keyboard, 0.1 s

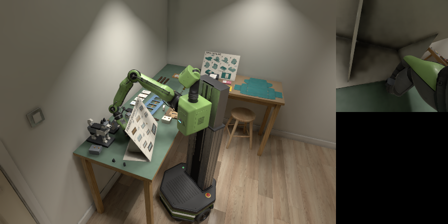R -291 1038 1198, 5 100 -2, 72 -5 -70, 9, tips 15 30 124, 15 64 126, 7 44 67, -10 41 59. Base. Camera 1072, 1 57 82, 100 -2 0

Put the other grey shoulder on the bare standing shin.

> a1 r3 s1 x9
